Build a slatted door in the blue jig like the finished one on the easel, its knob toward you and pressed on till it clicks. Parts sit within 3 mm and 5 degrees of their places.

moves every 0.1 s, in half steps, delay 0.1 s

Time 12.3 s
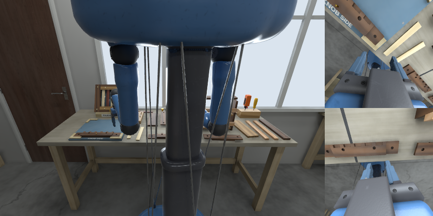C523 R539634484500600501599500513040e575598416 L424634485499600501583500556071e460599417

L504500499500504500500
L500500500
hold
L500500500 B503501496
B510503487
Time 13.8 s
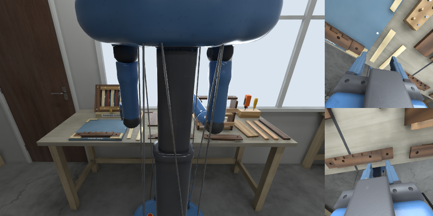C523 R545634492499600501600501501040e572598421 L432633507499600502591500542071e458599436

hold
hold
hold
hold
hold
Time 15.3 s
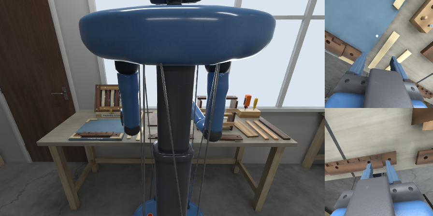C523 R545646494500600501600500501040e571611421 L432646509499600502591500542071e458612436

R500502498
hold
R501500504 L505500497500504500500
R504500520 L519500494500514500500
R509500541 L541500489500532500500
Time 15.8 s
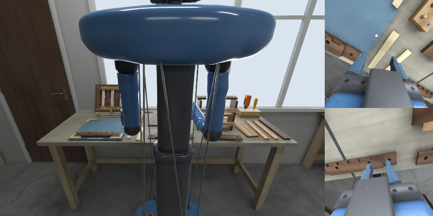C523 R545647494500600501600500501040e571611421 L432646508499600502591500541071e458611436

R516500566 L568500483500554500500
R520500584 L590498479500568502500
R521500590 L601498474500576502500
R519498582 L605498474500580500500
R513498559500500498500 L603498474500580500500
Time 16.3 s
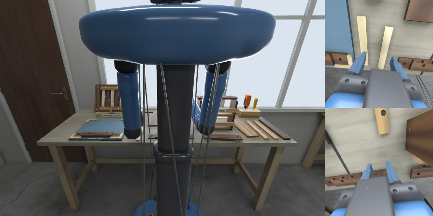C523 R549647515499600501600501501040e567611437 L455646503498600503599502483071e461612427

R508498535 L604498472500582500500
R503500514500500500500 L604500472500580498500
R500500502 L604498472500580498500
L604498472500582500500
L605498474500580500500
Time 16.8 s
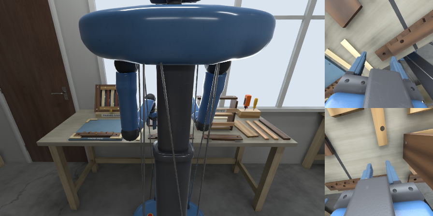C523 R551647521500600500600500501040e565610446 L483646496500600503560503420071e458611422

L601500474500578498500
L590506479498568498500
L564514482496550501500
L539518490494530501500
L518518496496512501500
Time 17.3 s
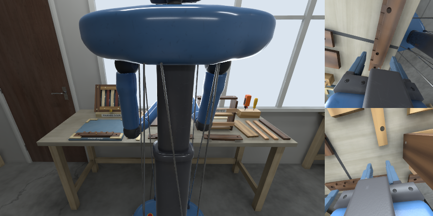C523 R551647521500600500600500501040e565610446 L505647491500600502506502400071e459612428

L506512499
hold
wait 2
L500500500
hold
L500510500
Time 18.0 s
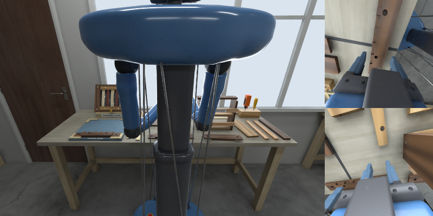C523 R551647521500600500600500501040e565610446 L507650490500600500501500400071e460612429

L500520500
L500532500500502500500
L502544500
L502546498
L500540498
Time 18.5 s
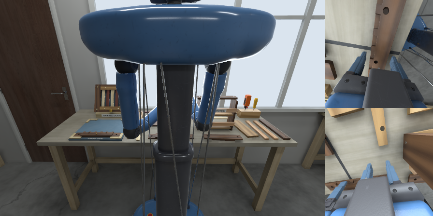C523 R551647521500600500600500501040e565610446 L507658490500600500500500400071e459612428

L498528500
L500518500
L500508500
hold
hold
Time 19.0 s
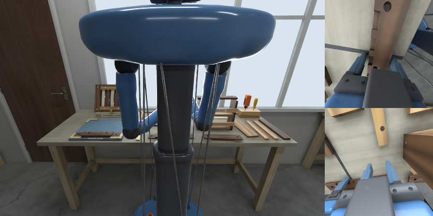C523 R551647521500600500600500501040e565610446 L507664490500600500500500400071e459612427

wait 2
L500500500500500500460
L500500500500500500460
L500500500500500500460
L502498500500500500460
L502498500500500500490
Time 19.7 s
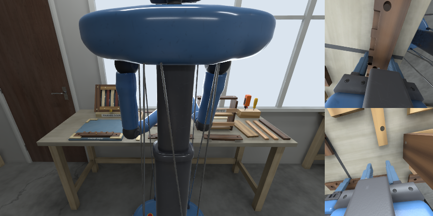C523 R551647521500600500600500501040e565610446 L507664490500600500500500400056e459612427

L500498500500500500490
L500496500500500500490
L500486500
L500468500
L496442499500498498500
L486426491500492498500
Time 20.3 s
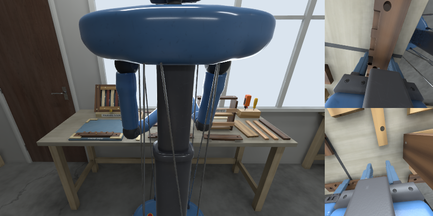C523 R551647521500600500600500501040e565610446 L507661490500600500500500400056e459612427

L464432477502482498500
L439450464502470500500
L415472455500456500500
L401488460498446500500
L400494482498436500500
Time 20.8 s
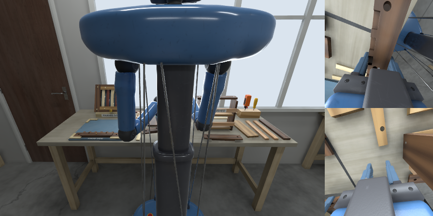C523 R551647521500600500600500501040e565610446 L494646483501600501523501403056e453611418

L403496515498428500500
L405498543500422502500
L406500559502418502500
L406502565504416501500
L404500566504414501500
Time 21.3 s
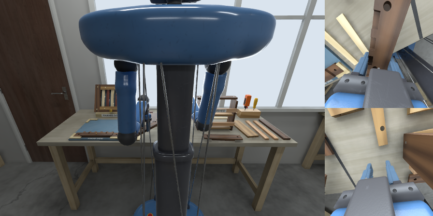C523 R551647521500600500600500501040e565610446 L468645487501600501580500440056e458610411

L403498564504414499500
L405498563502416500500
L404500566502416500500
L404500568502416500500
L404498566500414500500
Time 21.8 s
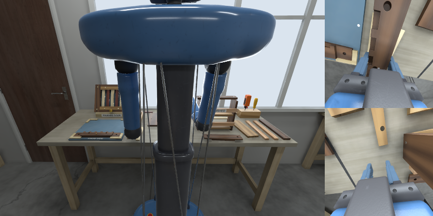C523 R551647521500600500600500501040e565610446 L442645504500600503599499516056e461612429

L405498563498414500500
L405498563496416499500
L403498564498416498500
L403496564500416500500
L409498560500420502500
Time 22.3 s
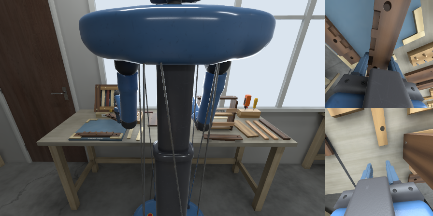C523 R551647521500600500600500501040e565610446 L418645519501600500563500578056e449608451

L420502556500428502500
L438504544500444502500
L463506526500466502500
L482504512502484502500
L495502503
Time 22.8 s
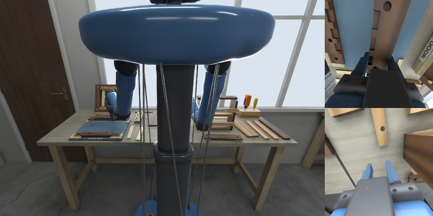C523 R550647521500600500600500501040e565610446 L397647532501600499502501600056e438601465

hold
hold
hold
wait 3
L500496500
hold
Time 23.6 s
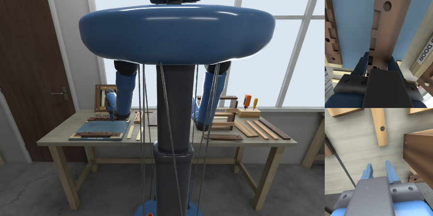C523 R551647521500600500600500501040e565610446 L396647533501600500500500600056e438601466

hold
L491496514498500502500
L478498533499500504500
L466506550501500506500
L461516557501500506500
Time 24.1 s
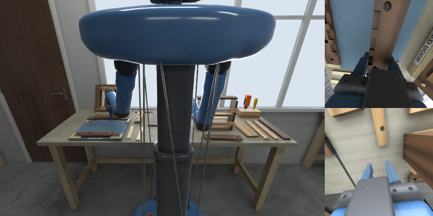C523 R551647521500600500600500501040e565610446 L394647536500600500500500600056e436598469

L468530544
L483542524501500504500
L493534508
L500520500
hold
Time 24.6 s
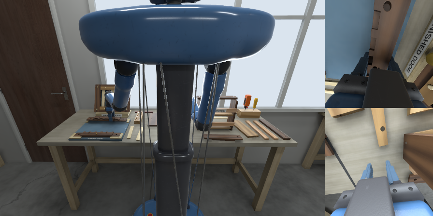C523 R550647521500600500600500501040e565610446 L387656546497600500500500600056e431592478

L502500500
hold
hold
hold
L500500498
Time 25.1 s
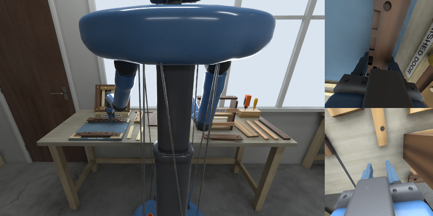C523 R551647521500600500600500501040e565610446 L387657546497600500500500600056e431592478

L500504498
L500506500
L502506500
L502504500
L504502501
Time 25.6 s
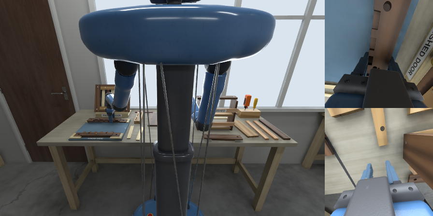C523 R551647521500600500600500501040e565610446 L387659545497600500500500600056e431592478

L504502501500500498500
L502504502499500496500
L502504502501500496500
L500504502502500498500
L500504502
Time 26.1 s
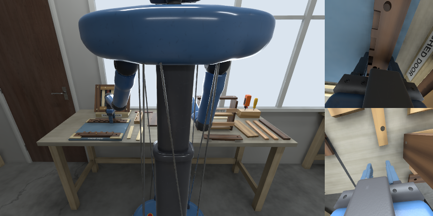C523 R550647521500600500600500501040e565610446 L387660546499600500500500600056e430591479

L500502502
L500500502
L500500502500500500500
hold
hold
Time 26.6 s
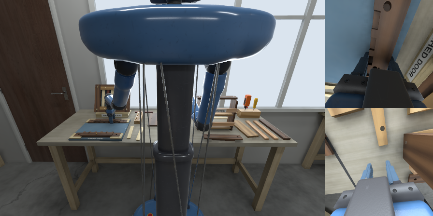C523 R551647521500600500600500501040e565610446 L387661546500600500500500600056e429590479

L500500502500500500515
hold
hold
hold
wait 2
L500496498
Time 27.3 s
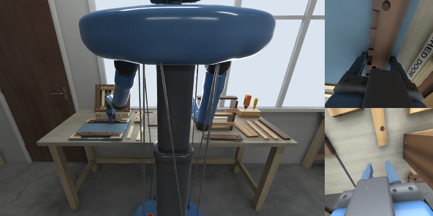C523 R551647521500600500600500501040e565610446 L387661547500600500500500600071e429590480

L500490498
L502480498
L508458498500502500500
L518440500500508500500
L548446504500518500500
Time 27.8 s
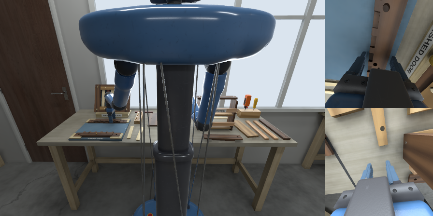C523 R551647521500600500600500501040e565610446 L388656546500600500501500600071e430591479

L577464504500528500500
L599482503498538500500
L611492505498544500500
L616498506500544498500
L616498506500544498500
